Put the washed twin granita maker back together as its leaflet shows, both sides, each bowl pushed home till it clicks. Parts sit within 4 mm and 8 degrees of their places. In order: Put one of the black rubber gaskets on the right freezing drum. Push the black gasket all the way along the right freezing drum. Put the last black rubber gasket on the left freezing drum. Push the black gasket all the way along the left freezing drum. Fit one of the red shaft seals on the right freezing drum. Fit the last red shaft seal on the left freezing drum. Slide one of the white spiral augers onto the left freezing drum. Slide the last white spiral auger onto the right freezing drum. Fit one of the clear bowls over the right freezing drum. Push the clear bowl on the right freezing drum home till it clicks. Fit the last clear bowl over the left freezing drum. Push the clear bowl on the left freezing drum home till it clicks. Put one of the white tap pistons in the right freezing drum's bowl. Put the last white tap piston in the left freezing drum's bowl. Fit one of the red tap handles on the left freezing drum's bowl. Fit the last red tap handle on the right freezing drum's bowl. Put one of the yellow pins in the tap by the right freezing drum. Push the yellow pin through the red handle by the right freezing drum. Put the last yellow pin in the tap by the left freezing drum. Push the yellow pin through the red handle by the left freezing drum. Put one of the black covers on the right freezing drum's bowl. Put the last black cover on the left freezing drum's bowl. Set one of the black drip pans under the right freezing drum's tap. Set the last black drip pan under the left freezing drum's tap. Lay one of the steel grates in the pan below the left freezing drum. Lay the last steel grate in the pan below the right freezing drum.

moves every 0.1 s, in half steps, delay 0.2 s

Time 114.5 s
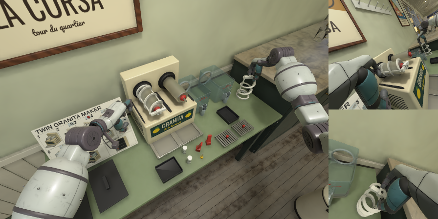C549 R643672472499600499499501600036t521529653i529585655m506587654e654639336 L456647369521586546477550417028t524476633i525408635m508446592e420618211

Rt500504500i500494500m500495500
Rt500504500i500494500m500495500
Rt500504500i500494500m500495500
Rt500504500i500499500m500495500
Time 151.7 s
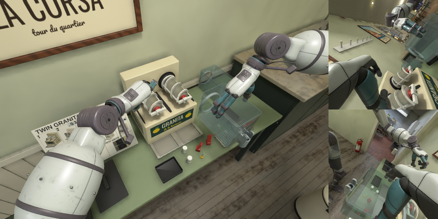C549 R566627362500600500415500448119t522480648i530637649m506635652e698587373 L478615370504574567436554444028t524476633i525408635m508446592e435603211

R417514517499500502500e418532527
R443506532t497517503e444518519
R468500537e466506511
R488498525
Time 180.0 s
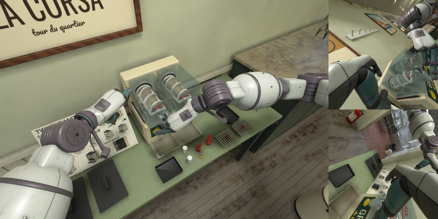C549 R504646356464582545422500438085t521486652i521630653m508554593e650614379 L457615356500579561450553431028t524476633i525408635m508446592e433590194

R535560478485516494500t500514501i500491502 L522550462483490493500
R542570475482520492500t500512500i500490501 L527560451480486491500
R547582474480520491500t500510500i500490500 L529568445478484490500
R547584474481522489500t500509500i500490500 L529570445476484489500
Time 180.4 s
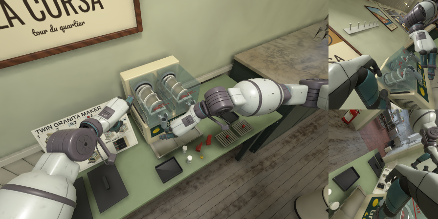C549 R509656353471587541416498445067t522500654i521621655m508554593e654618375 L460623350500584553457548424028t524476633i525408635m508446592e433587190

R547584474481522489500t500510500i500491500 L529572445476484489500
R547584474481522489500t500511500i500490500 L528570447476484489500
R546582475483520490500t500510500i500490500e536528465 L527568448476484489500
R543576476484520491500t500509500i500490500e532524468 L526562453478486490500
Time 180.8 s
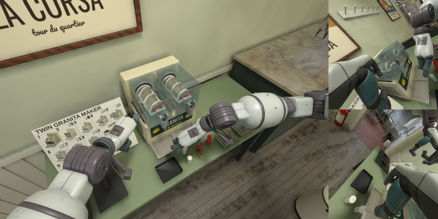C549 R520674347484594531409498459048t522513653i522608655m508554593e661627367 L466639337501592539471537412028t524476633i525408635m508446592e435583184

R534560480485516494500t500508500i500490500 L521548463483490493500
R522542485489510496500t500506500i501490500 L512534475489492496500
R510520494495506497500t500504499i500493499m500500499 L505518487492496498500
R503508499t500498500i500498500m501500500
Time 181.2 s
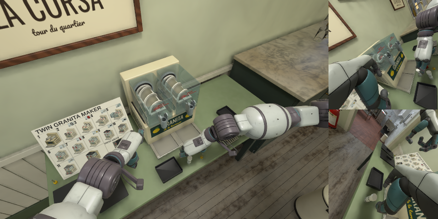C549 R528688342492597522404499471032t522523654i522596655m508554593e668632360 L471650328504596527481528406028t524476633i525408635m508446592e436584180

Rt500501500i500498500
R500500500t500505499i501493499m500500499
Rt501515497i502484497m500500496
Rt500501500i500499500m500500501
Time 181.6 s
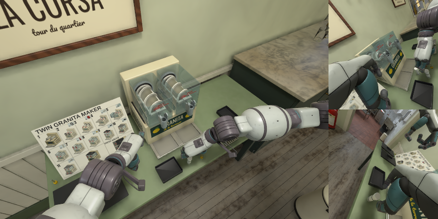C549 R529691341494598520404500474026t522525653i522590655m509554593e669633359 L471652326504597524483525405028t524476633i525408635m508446592e436585180

Rt500495501i499507501m500500502
hold
R500506500
R499524502
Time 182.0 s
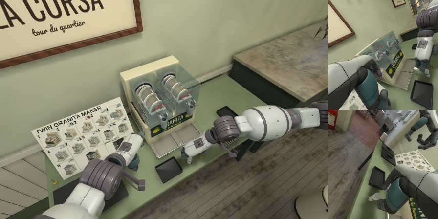C549 R530691341494598520404500474022t522529653i522587654m509554593e669633359 L472652326504597524483524405028t524476633i525408635m508446592e436585180

R499540502
R500540500
R501530498 L500500500
R501516498
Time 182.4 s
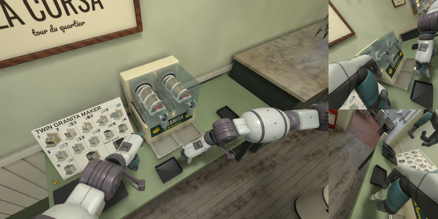C549 R529695341494598520404500474025t522527653i522589654m509554593e669635358 L472652326505597524483524405028t524476633i525408635m508446592e436585180

hold
hold
Rt500503500i500499500
Rt499506500i500496500
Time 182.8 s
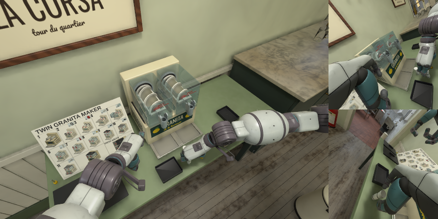C549 R529699341494598520404500474025t522527653i522589654m509554593e669636356 L472652326504597524483525405028t524476633i525408635m508446592e436585180

hold
Rt500504500i501496500
Rt500503500i500496500
Rt500503500i500496500
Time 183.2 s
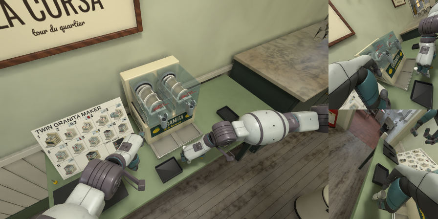C549 R530699341494598520404500474018t521532653i522586654m509554593e669636356 L472652326504597524483524405028t524476633i525408635m508446592e436585180

Rt500504500i500496500
Ri500496500
Rt500504500i500496500
Rt500504500i500496500
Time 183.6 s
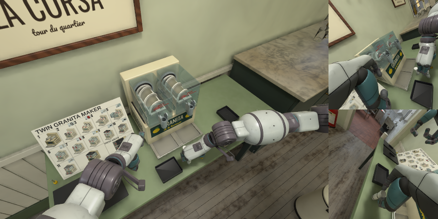C549 R530699341494598520404500474011t521536653i523581655m509554593e669636356 L472652326504597524483524405028t524476633i525408635m508446592e436585180

Rt500501500i500499500
Rt501507498i501492498m500500498
Rt501514495i502485495m500499496
Rt502517494i503483494
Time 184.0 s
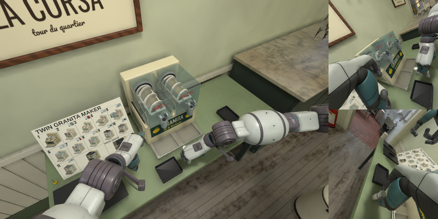C549 R529699341494598520404500474009t521537653i523580655m509554593e669636356 L472652326504597524483524405028t524476633i525408635m508446592e436585180

Rm500500496
Rt502518495i503483495m500500496
R500496500m500500496
R500486500m500500496
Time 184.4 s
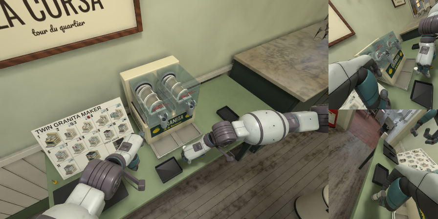C549 R530699341494598520404500474007t521539652i524578654m509554588e669636356 L472652326505597524483524405028t524476633i525408635m508446592e436585180

R499476502
R500468500t502517495m500500496
R500466500
R500468500
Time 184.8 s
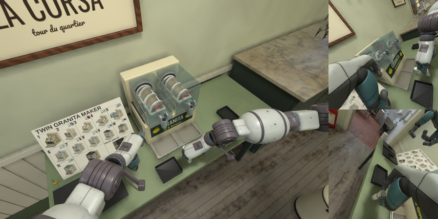C549 R529696341494598520404500474006t521539652i524578655m509554583e669635357 L472652326504597524483525405028t524476633i525408635m508446592e436585180

R500474500m500501498
R500484500
hold
hold
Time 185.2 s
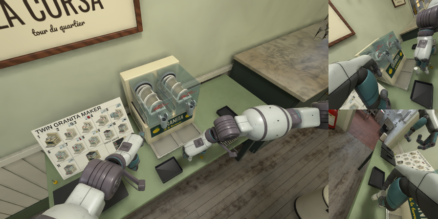C549 R530690341494598520404500474007t521539652i524578655m509555580e669633359 L472652326505597524483524405028t524476633i525408635m508446592e436585180

hold
hold
hold
hold
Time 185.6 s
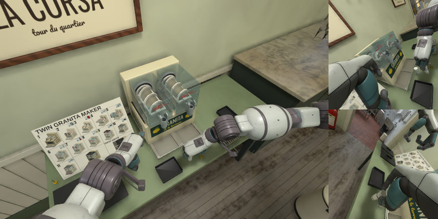C549 R530689341494598520404500474007t521539652i524578655m509555579e669633359 L472652326505597524483524405028t524476633i525408635m508446592e436585180

hold
R500480512500496500500
R501460526500494500500
R504438541500494500500
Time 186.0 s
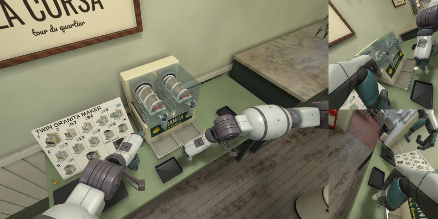C549 R530689341494598519404500473007t521539652i524578655m509555579e669633359 L472652326505597524483524405028t524476633i525408635m508446592e436585180

R508426548499492502500
R506416554499490502500
R506414554499490502500
R506412554499490502500
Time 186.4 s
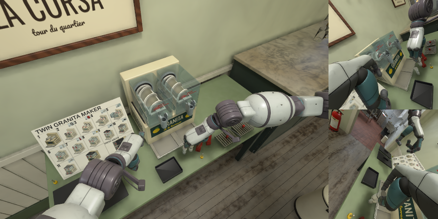C549 R531675350492598520405499468007t521539652i524578655m509555579e671625366 L471652326504597524483525405028t524476633i525408635m508446592e436585180

R505412556498490499500
R505412556498490499500
R505414556499490502500
R505414556499490502500e504446530
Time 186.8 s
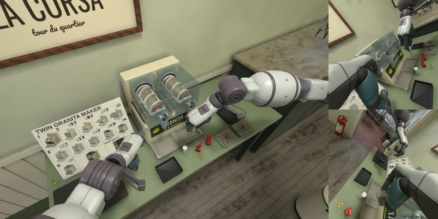C549 R532656362490598519408498461007t521539652i524578655m509555579e672613374 L472652326504597524483525405028t524476633i525408635m508446592e436585180

R507414557500490500500e500446528
R505414556498492499500e498452524
R504420555497492501500t503517495m500501499
R498456556500492500500
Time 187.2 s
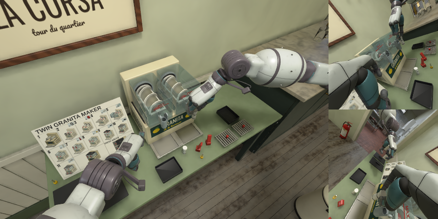C549 R533638374487598518411497454007t521539652i524578655m509555579e673601380 L472652326504597524483525405028t524476633i525408635m508446592e436585180

R491494557500494500500
R487524543
R487534527
R493524512
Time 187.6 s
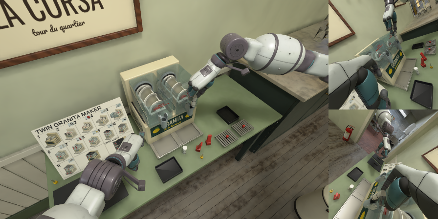C549 R532631385486598516414496449007t522539653i524578655m509556578e671596383 L472653326504597524483524405028t524476633i525408635m508446592e436585180

R498508503
hold
hold
R500506500
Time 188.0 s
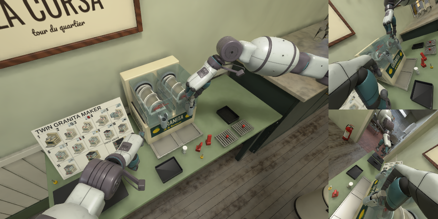C549 R531635388486598516414496449007t522539653i524578655m509556578e669598382 L471652326504597524483525405028t524476633i525408635m508446592e436585180

R502510501502500501500
R502514501
R500512500
R500512500
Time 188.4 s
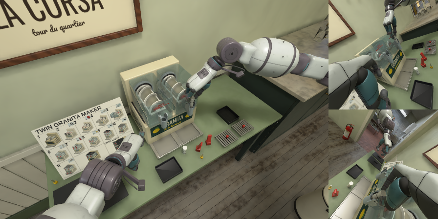C549 R531636388486598517414496449007t522539653i524578655m509556578e670599382 L471652326505597524483524405028t524476633i525408635m508446592e436585180

R500512500
R500512500
R500510500
R500506500
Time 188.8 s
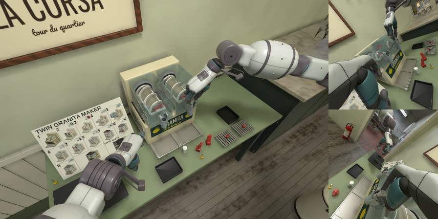C549 R531639388486598517414496449007t522539653i524578655m509556578e670600382 L472652326504597524483524405028t524476633i525408635m508446592e436585180

hold
hold
hold
Rt502513497i501487496
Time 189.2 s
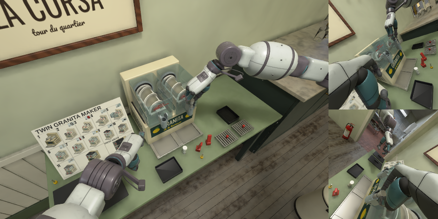C549 R531640388486597517414496449007t522539653i524578655m509556578e670600381 L472652326504597524483524405028t524476633i525408635m508446592e436585180

Rt501504499i501495499
Rt500499500i501500500
Ri500501500
Ri500501500
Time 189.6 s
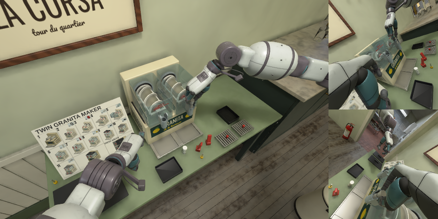C549 R531640388486598517414496449009t522538653i524579655m509556578e670600381 L472652326504597524483524405028t524476633i525408635m508446592e436585180

Rt500499500
Rt500497500i500503500
Rt500493500i499506500m500499504
Rt500493500i498506500m500498508
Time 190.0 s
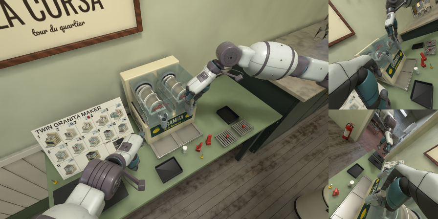C549 R531640388486598517414496449011t522537653i524580655m509556578e670600381 L472652326505597524483524405028t524476633i525408635m508446592e436585180

Rt500496500i499503500m500499510
Rm500500509
hold
hold
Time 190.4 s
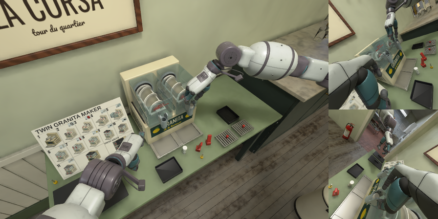C549 R531640388486598517414496449020t521530653i522586655m509554587e670600381 L472652326504597524483524405028t524476633i525408635m508446592e436585180

Rm499500502
hold
hold
Rm500500501
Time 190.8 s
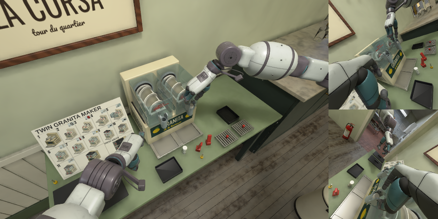C549 R531640388486597517414496449020t521530653i523586655m508554592e670600381 L472652326504597524483524405028t524476633i525408635m508446592e436585180

R501496498
R504476493
R508456486
R515450474498500499500
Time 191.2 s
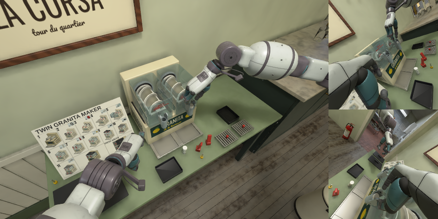C549 R531640388486598517414496449020t521530653i523586655m508554593e670600381 L472652326505597524483524405028t524476633i525408635m508446592e436585180

R523460460
R525486443e529488493
R521518434t500497501i499502500e527502488
R505560443i499503500e511524485
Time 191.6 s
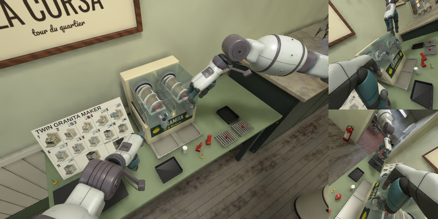C549 R535630381486598517414496449020t521530653i523586655m508554593e673597382 L471652326505597524483525405028t524476633i525408635m508446592e436585180

R487590458
R476602468499500497500t500499500
R475602470
R476602468501498498500
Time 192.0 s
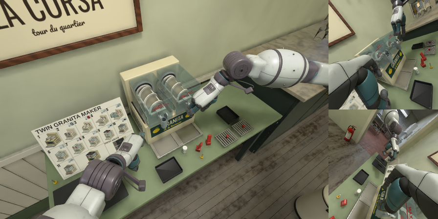C549 R535644370487598516414497450024t521527654i522589655m508554593e675601379 L472652326504597524483524405028t524476633i525408635m508446592e436585180

R477600467
R479602468501500498500
R478602469
R478598469
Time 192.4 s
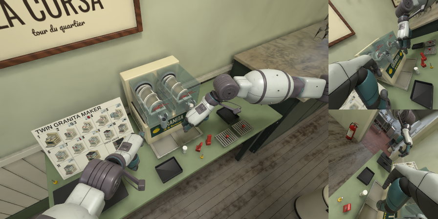C549 R530666363488598516414498449025t521527654i522589655m508554593e670612375 L472652326504597524483524405028t524476633i525408635m508446592e436585180

R479590472
R483572477503500499500
R488550484
R495524493
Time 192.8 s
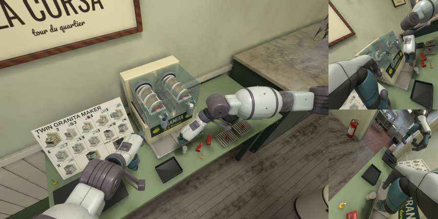C549 R525686357489598516414499449025t521527654i522589655m508554593e665623370 L471652326504597524483524405028t524476633i525408635m508446592e436585180

hold
hold
hold
hold
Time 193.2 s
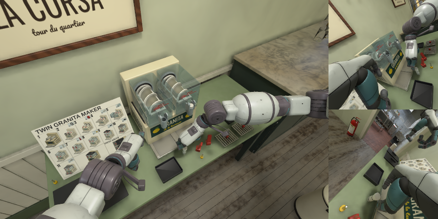C549 R524691355490598517414500449025t521527654i522589655m508554593e663626367 L472652326504597524483525405028t524476633i525408635m508446592e436585180

R500520500e499500502
R499540502
R501544503
R500532500
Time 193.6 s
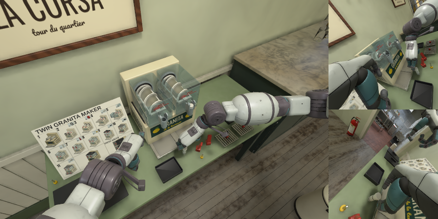C549 R524694355490598517414500449025t521527654i522589655m508554593e663626368 L472652326505597524483524405028t524476633i525408635m508446592e436585180

R500516500
R500506500
hold
Rt500505500i500495500
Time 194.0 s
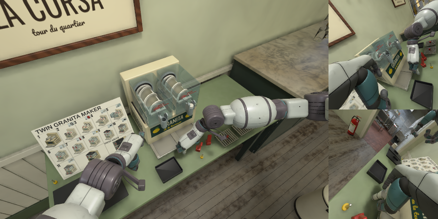C549 R524699355490598517414500449025t521527654i522589655m508554593e662628366 L472652326504597524483524405028t524476633i525408635m508446592e436585180

Rt500506500i501494500
Rt500506500i501494500
Rt500505500i501494500
Rt500505500i500494500
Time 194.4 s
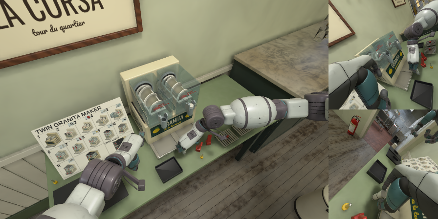C549 R524700355489598517414500449018t521531654i523584655m508554593e662628366 L472652326504597524483524405028t524476633i525408635m508446592e436585180

Rt500505500i500494500
Rt500505500i501494500
Rt500503499i501496499
Rt501510497i502489497m500500497
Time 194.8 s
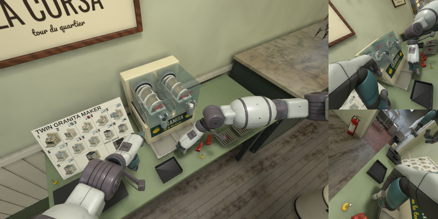C549 R524699355489598517414500449010t521536654i523579655m508554593e662628366 L472652326504597524483524405028t524476633i525408635m508446592e436585180

Rt502517494i503483494m500499496
Rt502519494i503482494m500500496
Rt502520494i503481493m500500496
R500494500i502481494m500500496
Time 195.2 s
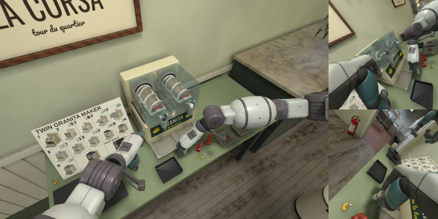C549 R524700355489598517414500449007t521538653i524577655m508554590e662628366 L472652326505597524483524405028t524476633i525408635m508446592e436585180

R501482498t503519495m500500496
R500472500m500500496
R500468500
R500466500m500500496
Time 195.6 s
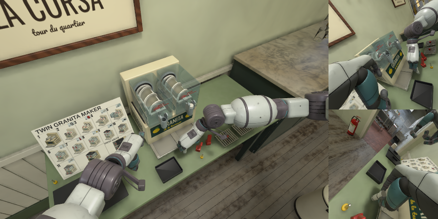C549 R524697355489598517414500449007t521538653i524577655m508554585e663628367 L472652326505597524483525405028t524476633i525408635m508446592e436585180

R500466500
R499476502
R500490500m500501498
hold
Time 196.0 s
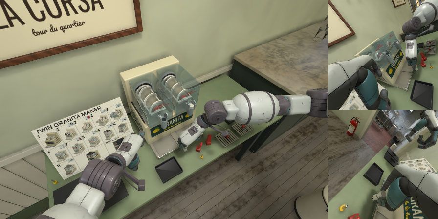C549 R524690355489598517414500449007t521538653i523577655m509554581e663625368 L472652326504597524483525405028t524476633i525408635m508446592e436585180

R500500500
hold
hold
R494476503
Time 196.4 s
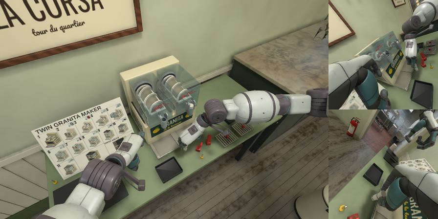C549 R524689355489598517414500449008t521538653i523577655m509555579e663625368 L472652326505597524483524405028t524476633i525408635m508446592e436585180

R486450504
R478422506499500502500
R475410504
R473400508
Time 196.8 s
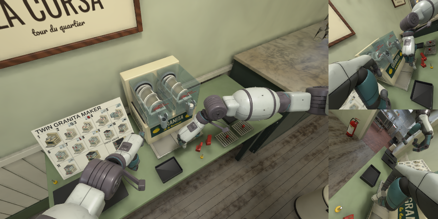C549 R522682356489598518414500449008t521538653i523577655m509555579e662623370 L472652326504597524483525405028t524476633i525408635m508446592e436585180

R472398509
R470398508
R469398510497500501500t504519495m500501499
R465400510
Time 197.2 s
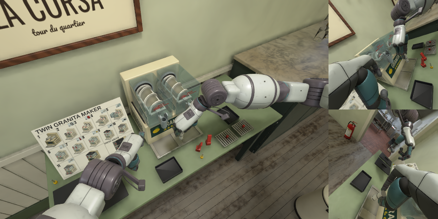C549 R517661358489598517414499449008t521538653i523577655m509555579e656618375 L472652326504597524483524405028t524476633i525408635m508446592e436585180

R459400511499502502500e451458530
R454404513
R449414517499500502500
R447450525
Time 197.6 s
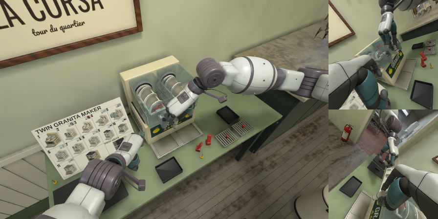C549 R509640360488598516414498450008t522538653i523577655m509556578e647610382 L472652326504597524483524405028t524476633i525408635m508446592e436585180

R452486533499500502500
R466520531
R482532524
R493524512
